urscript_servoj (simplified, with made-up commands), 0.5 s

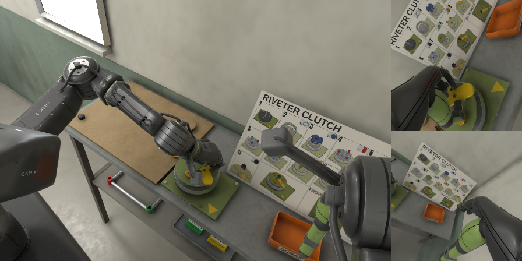R joints 6 124 38 99 -61 87 -152, 358 -339 382, 0 0 -100, 100 0 0, 96, tips 15 -12 123, 21 106 124, 4 106 125, -13 107 122, -28 104 102. L joints 110 14 -96 105 71 -76 69, 463 -46 113, 5 12 -99, -92 40 0, 12, tips 16 -28 107, 19 -65 108, 6 -45 63, -10 -43 56, -22 -41 51. Torso joints 323. Base. Camera 79 -305 736, 56 44 -70, 67 -74 7
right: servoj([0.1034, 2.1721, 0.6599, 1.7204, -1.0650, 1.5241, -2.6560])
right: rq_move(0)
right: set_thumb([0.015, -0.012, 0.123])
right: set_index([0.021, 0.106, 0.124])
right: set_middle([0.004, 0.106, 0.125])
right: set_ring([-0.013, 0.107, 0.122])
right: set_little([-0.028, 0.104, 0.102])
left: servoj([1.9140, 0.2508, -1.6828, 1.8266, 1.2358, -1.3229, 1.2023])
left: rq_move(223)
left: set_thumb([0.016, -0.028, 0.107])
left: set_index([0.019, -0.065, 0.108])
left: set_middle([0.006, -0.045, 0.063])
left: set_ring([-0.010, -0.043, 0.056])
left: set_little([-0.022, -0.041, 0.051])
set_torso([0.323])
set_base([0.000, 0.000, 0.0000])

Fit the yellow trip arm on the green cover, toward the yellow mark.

left: servoj([1.9113, 0.2502, -1.6819, 1.8185, 1.2355, -1.3202, 1.1953])
left: rq_move(255)
left: set_thumb([0.017, -0.037, 0.102])
left: set_index([0.020, -0.052, 0.101])
left: set_little([-0.021, -0.041, 0.051])
